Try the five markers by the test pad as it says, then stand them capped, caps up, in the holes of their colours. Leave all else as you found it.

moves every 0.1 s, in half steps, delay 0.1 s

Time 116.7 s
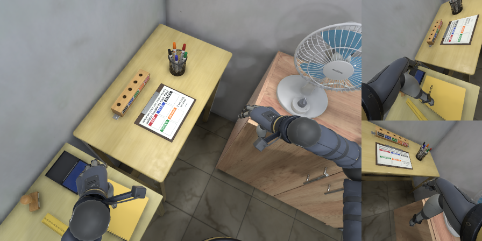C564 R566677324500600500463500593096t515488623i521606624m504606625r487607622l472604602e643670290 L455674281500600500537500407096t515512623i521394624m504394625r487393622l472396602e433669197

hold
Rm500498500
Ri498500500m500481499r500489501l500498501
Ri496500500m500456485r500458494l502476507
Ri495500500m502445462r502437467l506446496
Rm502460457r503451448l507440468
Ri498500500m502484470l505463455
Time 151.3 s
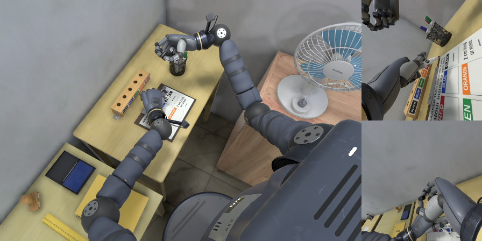C564 R491658381437522426424504565003t518533607i518557608m506545562r490543556l478542551e577684341 L478707372463580547495549413000t562405582i522457566m505453563r487456555l471455553e455666259

L495462505516494467500
L495462505518492466500e495512483
L495464503520492466500e498514484
L497462503520492468500
L497464505518492468500
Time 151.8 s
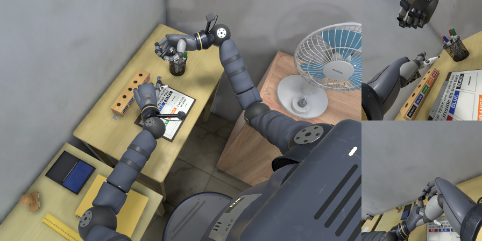C564 R491658381437522426424504565003t518533607i518557608m506545562r490543556l478542551e577684341 L477696374485580558518560422000t562405582i522457566m505453563r487456555l471455553e453669254

L495464505518494466500
L495464505518494466500
L495464503518492468500
L497464505518492468500e514520492
L497464505518492468500
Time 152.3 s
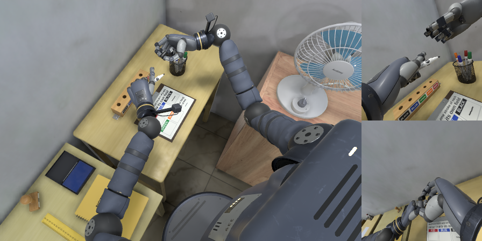C564 R491658381437522426424504565003t518533607i518556608m506545562r490543556l478542551e577684341 L477686375504571571542563435000t562405582i522457566m505453563r487456555l471455553e455675251

L497464505518492468500
L499468504516494469500
L502470508514494474500
L505476509511496480500
L506486509506498490500
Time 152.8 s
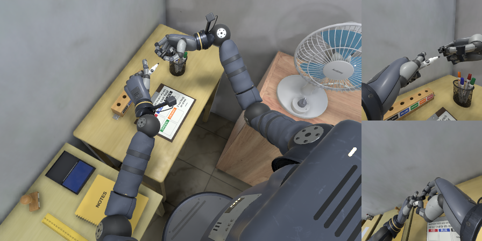C564 R491658381437523426424504565003t518533607i518556608m506545562r490543556l478542551e577684341 L477677378517557581562557447000t562405582i522457566m505453563r487456555l471455553e461680250

L506492507503498497500
hold
L502498499500500500500
hold
L500500500
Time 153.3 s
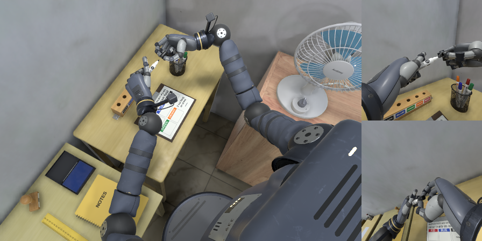C564 R491658381437523426424504565003t518533607i518556608m506545562r490543556l478542551e577684341 L478675379517554582564557449000t562405582i522457566m505453563r487456555l471455553e464681251

L501500502
L503498505502502499500
L509496510502506499500
L510496514502506499500
L510496514502506499500e499490511
L509496510e499490511
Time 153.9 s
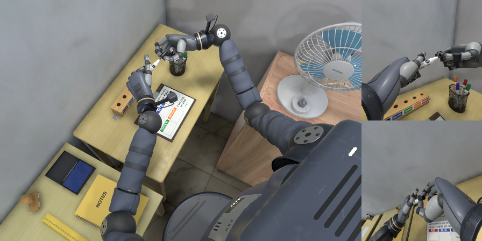C564 R491658381437523426424504565003t518533607i518556608m506545562r490543556l478542551e577684341 L480675381520553582563557447000t562405582i522457566m505453563r487456555l471455553e464680253

L508496508e500494508
L508496508e501492510
L510494508e497488511
L510494508e495486512
L508496506e496488509
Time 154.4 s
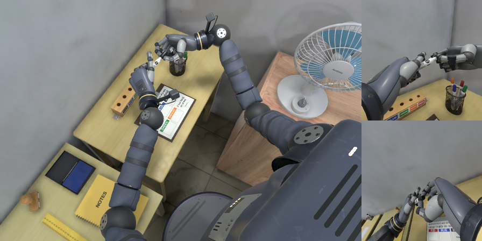C564 R491658382437523426424504565003t518533607i518556608m506545562r490543556l478542551e577684341 L482673383522553582562557447000t562405582i522457566m505453563r487456555l471455553e464678255

L505496505e498492507
Rt500505497i501495497
hold
hold
Rt501504499i501495498
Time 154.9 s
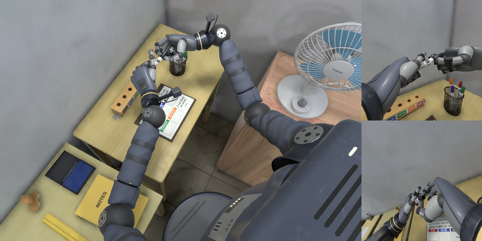C564 R491658381437522426424504565002t518533607i518557608m506545562r490543556l478542551e577684341 L484673384522553582562557447000t562405582i522457566m505453563r487456555l471455553e463676257

Rt500501500i500498499
Rt500499500i500501500
R502498501t500498500i500502500
R508496506t500496500i500503500
R513494511502500499500t500495500i500504499
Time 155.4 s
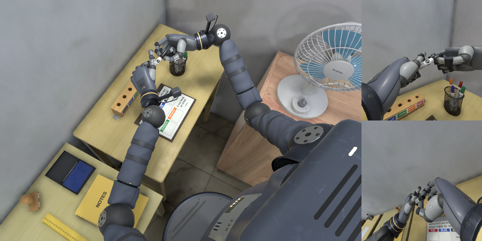C564 R491658382437522426424504565005t517532607i518559609m506545562r490543556l478542551e577684341 L483673384522553582562557447000t562405582i522457566m505453563r487456555l471455553e463676257

R514488507508508498500t500494500i499508499m500499505r500500503l500498504
R512484499515516494500t500498499i499506499m500499506r500499504l500499503
R508482492522522490500m500501507r500498507l501498506
R503482487524524489500t500501500m500500506r500499504 Le490492503
R498488486518518491500m500500505r500501503l501499504 L503498503
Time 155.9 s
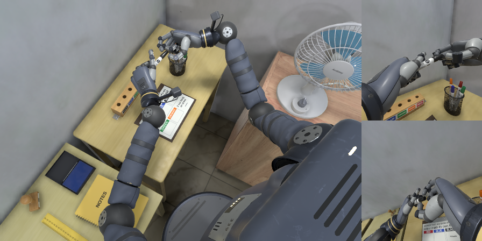C564 R494655383431532435431500573014t518527606i517567608m506544568r490541561l478540555e582684341 L484673384521553582562557447000t562405582i522457566m505453563r487456555l471455553e463676257

R494496487509510495500r500500502 L506496507e492484510
R489502489504504499500m500500502l500500502 L511492510e493482514
R486510487 L513490511e496482516
R483514482r500499501 L520488511e501482518
R482516478 L523486515e501478520
